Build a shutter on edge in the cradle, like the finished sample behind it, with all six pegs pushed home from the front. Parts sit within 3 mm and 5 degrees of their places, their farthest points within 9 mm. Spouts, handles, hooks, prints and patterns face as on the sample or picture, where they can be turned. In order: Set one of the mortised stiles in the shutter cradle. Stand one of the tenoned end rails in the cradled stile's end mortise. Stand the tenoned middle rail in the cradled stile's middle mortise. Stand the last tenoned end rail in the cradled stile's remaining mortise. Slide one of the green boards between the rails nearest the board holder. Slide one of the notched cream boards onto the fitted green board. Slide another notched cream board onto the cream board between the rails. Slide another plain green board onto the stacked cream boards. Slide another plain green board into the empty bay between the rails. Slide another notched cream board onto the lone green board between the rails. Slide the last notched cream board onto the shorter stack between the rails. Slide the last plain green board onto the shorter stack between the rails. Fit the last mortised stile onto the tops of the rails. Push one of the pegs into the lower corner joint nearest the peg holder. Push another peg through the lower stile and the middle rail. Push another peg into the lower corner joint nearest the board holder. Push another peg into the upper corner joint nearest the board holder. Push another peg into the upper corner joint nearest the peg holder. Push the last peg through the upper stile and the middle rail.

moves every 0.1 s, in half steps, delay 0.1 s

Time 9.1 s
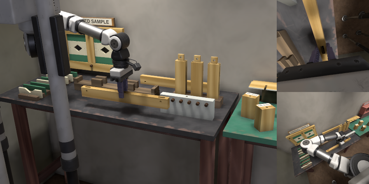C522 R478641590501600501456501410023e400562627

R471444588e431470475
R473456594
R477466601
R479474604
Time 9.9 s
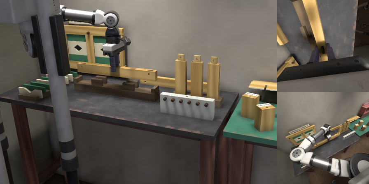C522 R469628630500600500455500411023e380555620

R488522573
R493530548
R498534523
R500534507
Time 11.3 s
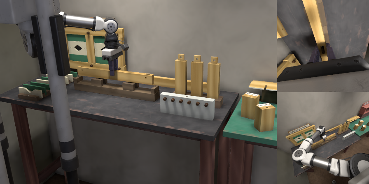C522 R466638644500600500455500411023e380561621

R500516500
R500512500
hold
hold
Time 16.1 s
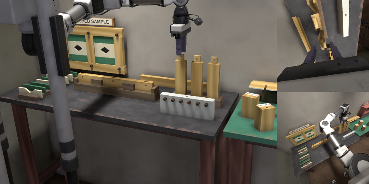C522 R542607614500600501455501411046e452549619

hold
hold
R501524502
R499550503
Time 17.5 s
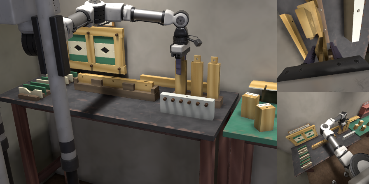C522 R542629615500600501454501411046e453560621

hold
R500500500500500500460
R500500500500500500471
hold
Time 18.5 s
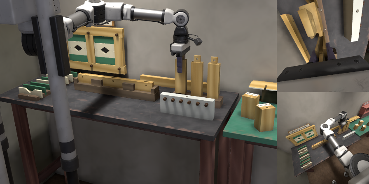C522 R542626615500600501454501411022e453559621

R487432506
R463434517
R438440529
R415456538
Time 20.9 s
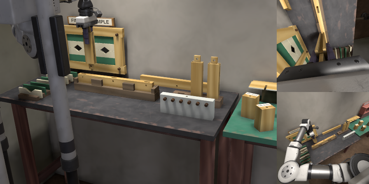C522 R435602660500600500455500411022e363548609

R457518518
R479528509
R492530503
R500520500
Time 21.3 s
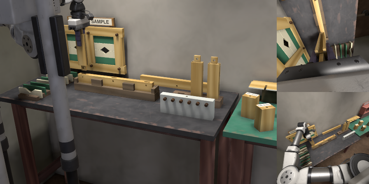C522 R427606664500600500455500411022e358551606

hold
hold
R500500500
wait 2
R497506499
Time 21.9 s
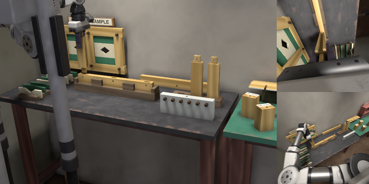C522 R427608664500600500455500411022e358552606

R494512499
R496518498
R499518498
hold
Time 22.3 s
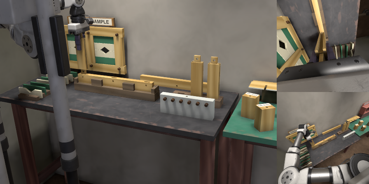C522 R426611663500600500455500411022e357553605

R500508500
hold
hold
R500518500501500502500
R500528500
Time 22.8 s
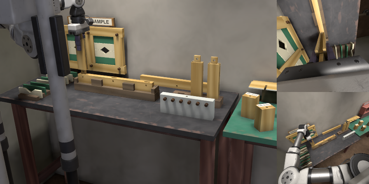C522 R426611663500600500455500411022e357554605

R501536502
R499540503
R499542503
R499540503
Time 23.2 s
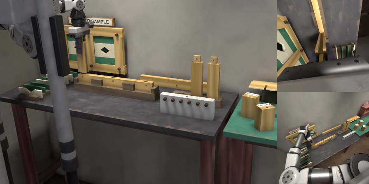C522 R426615663499600501455500411022e357555606

R499532503
hold
hold
R500512500
R500502500500500500523
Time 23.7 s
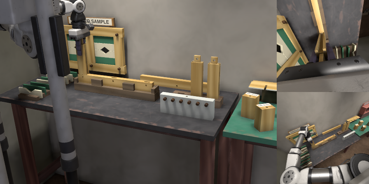C522 R426617664499600500455500411022e357556606

R500500500
hold
hold
hold
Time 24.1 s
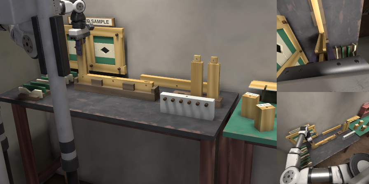C522 R426617664499600500455500411025e357556606

hold
hold
hold
R500478500
R500452500
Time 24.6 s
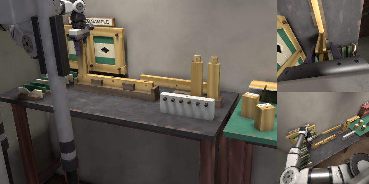C522 R426617663499600500455500411045e357556606

R500422500
R500406500
R503406498
R511420495
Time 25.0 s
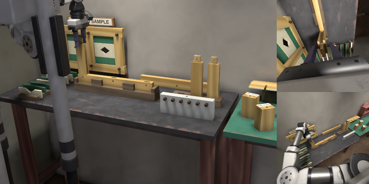C522 R426603663499600501455500411045e358549605

R533440485
R559456473
R582472461
R596484457
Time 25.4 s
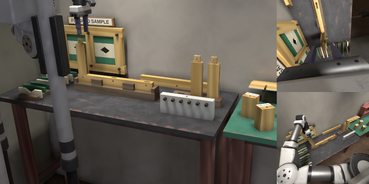C522 R433589660499600500455500410045e362542606

R602494455
R602502455
R599506455
R600506456
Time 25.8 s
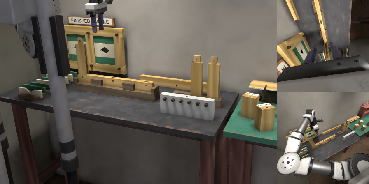C522 R453587651499600501455500411045e373539612

R602508455
R603510457
R601512458
R601510458
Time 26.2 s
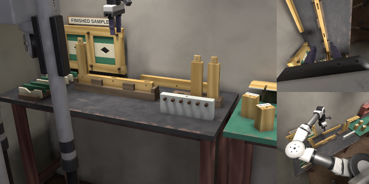C522 R474589642499600501455500411045e388537618

R601510458
R601510458
R601512458
R603510460
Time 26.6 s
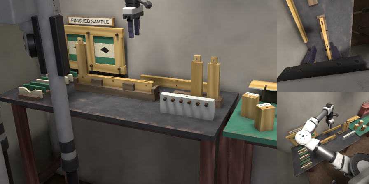C522 R495591633499600501455500410045e406536622

R603510460
R603508460
R601508458501502497500
R601508458
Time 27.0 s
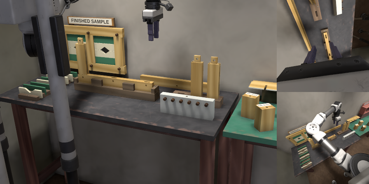C522 R516593624499600501455500411045e427537622

R601508458
R603506460
R603508460
R601508458
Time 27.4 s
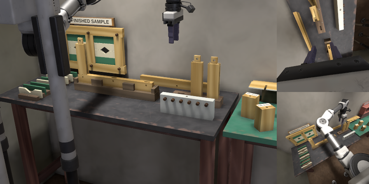C522 R537594615500600501455501411045e447539618

R601510458
R601510458
R599518457
R593524459
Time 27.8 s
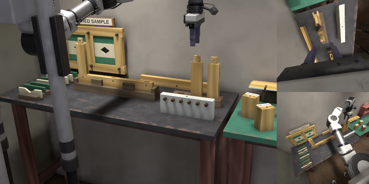C522 R558596606500600501455500411045e468543608

R573536469
R549542480
R523544492
R508536497
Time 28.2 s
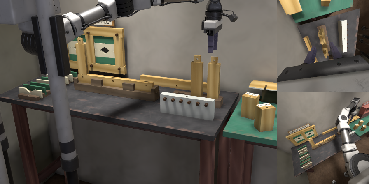C522 R574603599500600501455501411045e484550596

R500522500
hold
hold
hold
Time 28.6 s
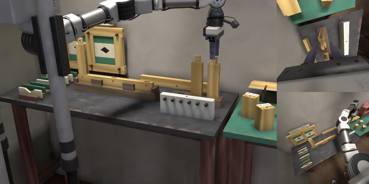C522 R575608598500600501455501411045e484552596

hold
R501524502
R501548502
R501574502
R501582502
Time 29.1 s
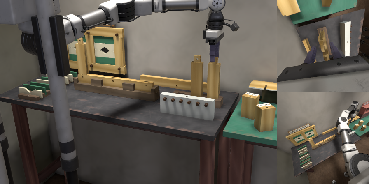C522 R575613598500600501455501411045e484554596

R501574502
R501556502
R500530500
R500510500
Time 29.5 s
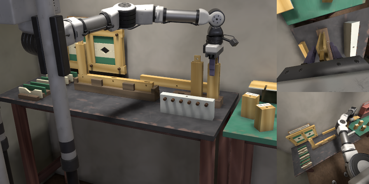C522 R575627599500600501455501411045e485562597

R500500500
R500500500500498500460
R500500500500498500460
R500500500500500500460
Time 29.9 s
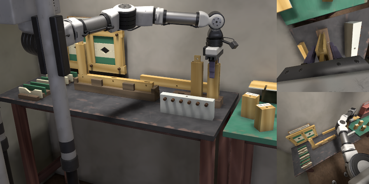C522 R575629599500600501455501411045e485562597

hold
R500500500500500500462
hold
hold
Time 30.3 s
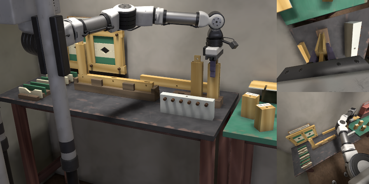C522 R575629599500600501455501411022e485562597

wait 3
R500478500
R499454498
R497434495
R488430489
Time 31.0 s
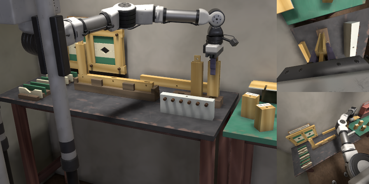C522 R575625599500600501455501411022e485560597

R465434472
R439444458
R415458457
R401470469
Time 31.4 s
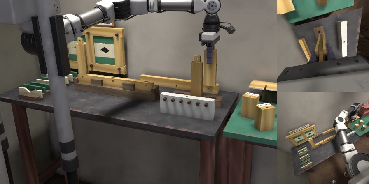C522 R568611594501600502455502411022e478551602

R393480489
R389486505
R389490524
R394492538
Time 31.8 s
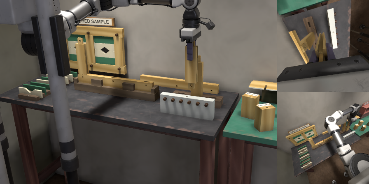C522 R547606591501600502455502411022e460544614

R400492551
R402494559
R406494564
R409494566
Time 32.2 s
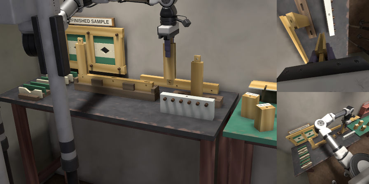C522 R526605600501600501455502411022e438541622

R412494569
R414494573
R414494573
R415494572
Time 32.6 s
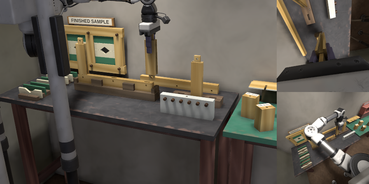C522 R508604615501600501455501411022e418541624

R415492572
R414492570
R410494568
R408496564
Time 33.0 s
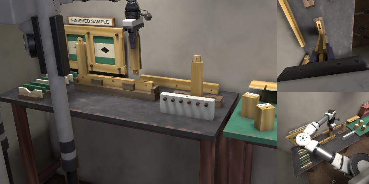C522 R490602630501600501455501411022e400542623

R408498557
R415500548
R433510532
R453520516
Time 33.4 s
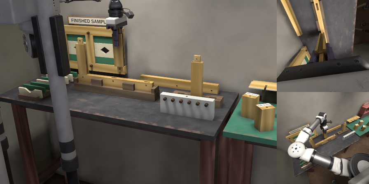C522 R471602642500600501455501411022e384543619

R477530505
R492532503
R500522500
hold
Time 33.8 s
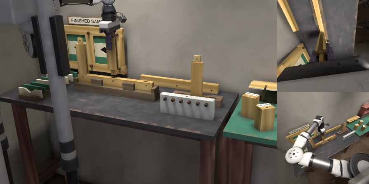C522 R465607644500600501455501411022e379546618

hold
hold
hold
R502504499
R503510498
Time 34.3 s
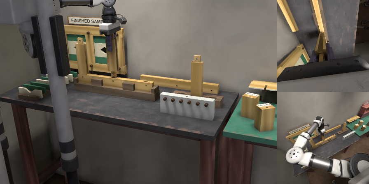C522 R465608644500600501455501411022e379547618

R503516498
R502516499
R500512500
R500510500498500501500
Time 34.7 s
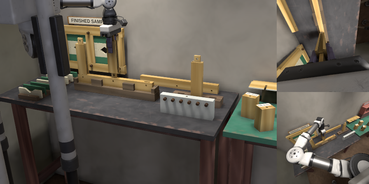C522 R466610644500600501455501411022e379547618

hold
hold
R500516500
R500526500
